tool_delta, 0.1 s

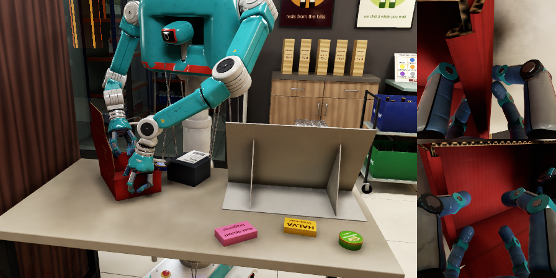R -305 447 1196, 23 84 -49, -34 -41 -85, 50, tips 0 -32 123, 31 0 123, 0 31 123, -31 0 123. L -232 505 1015, -27 96 -5, 92 24 -32, 11, tips 0 14 118, 11 0 117, 0 -11 118, -15 0 120. Base. Camera 535, 0 31 95, 100 -1 0

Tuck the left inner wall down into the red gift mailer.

R491492510502502502501t500500500i501500500m500500500r477500501 L495499498524480503489t500501501i498500499m500502498r505500497 B500500500
